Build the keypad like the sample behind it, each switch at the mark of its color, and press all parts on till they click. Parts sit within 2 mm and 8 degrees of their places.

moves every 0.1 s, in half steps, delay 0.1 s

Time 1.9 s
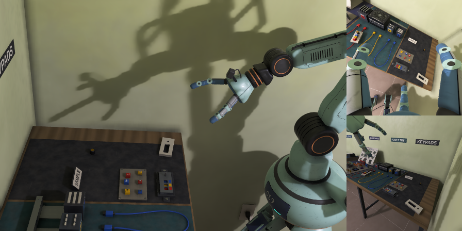C533 R547667516425564485491512599142t500418647i571541647m429541647e678607538

hold
B505499500
B517498500
B533496500
B546494501
B553493501
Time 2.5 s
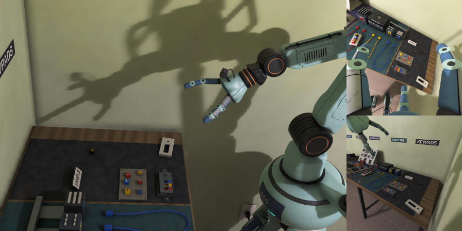C533 R532667511425564485491512599142t500418647i571541647m429541647e666608534

B550493500
B543494500
B528497500
B512499500
hold
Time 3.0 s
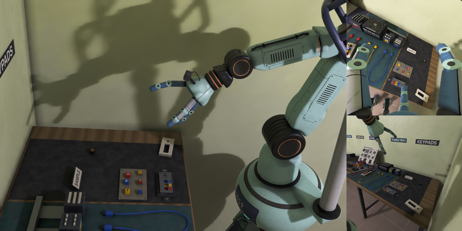C533 R514668506425564485491512599142t500418647i571541647m429541647e647607528

hold
hold
hold
hold
hold
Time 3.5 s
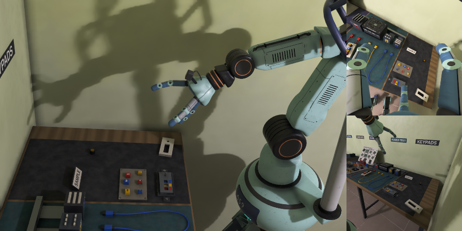C533 R516667507425564485491512599142t500418647i571541647m429541647e647607529

hold
R498506501t500511500i491495500m509495500
R496514500501500497500t500512500i490494500m510494500
R494524501503500492500t500510499i491495499m509495499
R491532500502500490500t500507499i491495499m509495499
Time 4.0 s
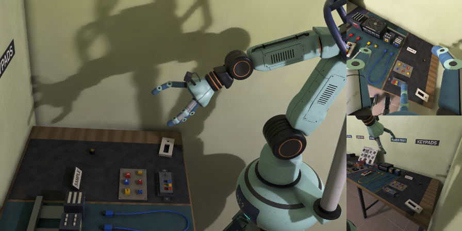C533 R515670507426566485491512599124t500430647i561535647m439535647e645607528

R489540500504500489500t500506500i490494500m510494500
R487548501505498487500t500506500i489494500m511494500
R487554501504498485500t500506500i489494500m511494500
R487556501504500485500t500507500i490494500m510494500
R487558501506500484500t500508500i490494500m510494500
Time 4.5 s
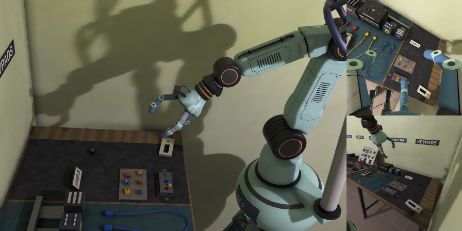C533 R512684507435575488491509599093t500440646i545526647m455526647e633604526

R487556501505498482500t500508500i490494500m510494500
R487556501505498481500t500509500i490494500m510494500
R487556501505498481500t500509500i490494500m510494500
R485558500506498480500t500511500i490494500m510494500
R482558499506498480500t500512500i489494500m511494500
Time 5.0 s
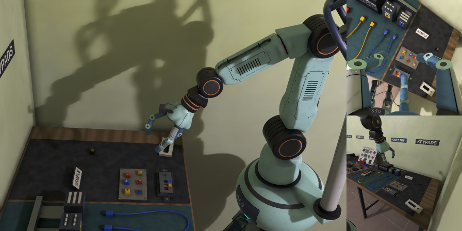C533 R509700507450586491491505599061t500455647i530517647m470517647e615603523

R482556499506498478500t500512500i489494500m511494500
R482554499505498476500t500512500i490494500m510494500
R482556499505500476500t500512500i495497500m505497500
R479556498505500476500t500512500i496498500m504498500
R477556497505498476500t500504500i498499499m502499499
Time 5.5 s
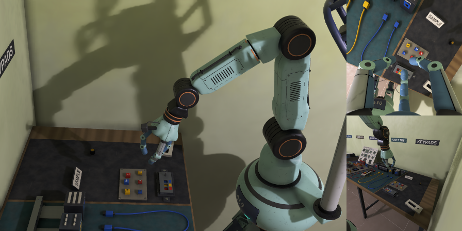C533 R505716507471596495491503600030t500474647i518511647m482511647e594606520

R477554497504498474500t500508497i486492494m514492494
R479548498505498476500t500504500i499500500m501500500
R480546500506500478500t500509497i491495496m509495496
R482538499503500481500t500501501i506503502m494503502
R487532499502500484500i505503502m495503502
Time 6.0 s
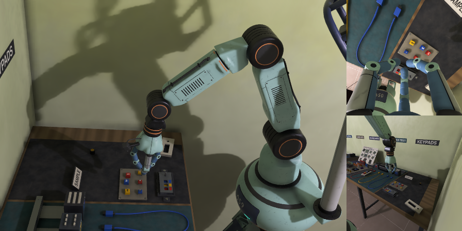C533 R499730507495600499490501599015t500482645i512507645m488507645e573614517

R491524500503500488500
R493518499503500492500t500499501
R496520500
R500524500499500498500
R500522500
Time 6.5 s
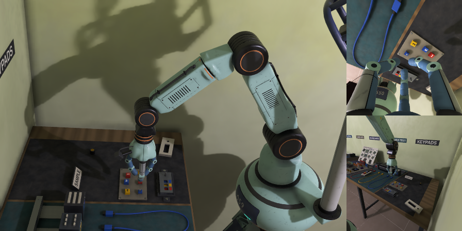C533 R498735507500600500490500600022t500481647i516510646m484510646e566619516

R500516500
R500510500
R500508500
hold
hold
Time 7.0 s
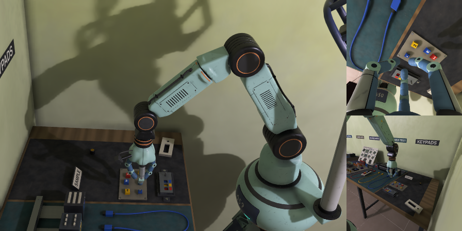C533 R498738507500600500490500600022t500481647i516510646m484510646e564620515

R500500500
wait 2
R501510502
R502520505
R502528510
R503532512500502500500
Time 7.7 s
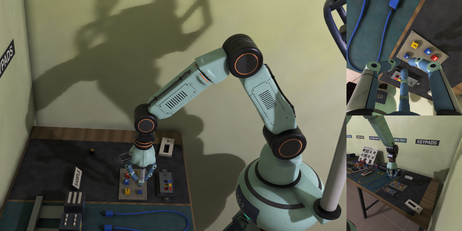C533 R499742508500600500490500600022t500481647i516510646m484510646e563621516

R504532514
R504528514501502502500
R504524509
R502516505500502500500
R502510504
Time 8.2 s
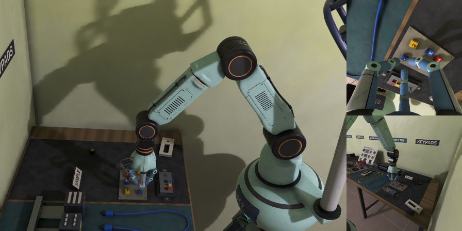C533 R500750511500600500492500600022t500481647i516510646m484510646e559624516

R501506502
R500504500
hold
hold
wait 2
R499508498
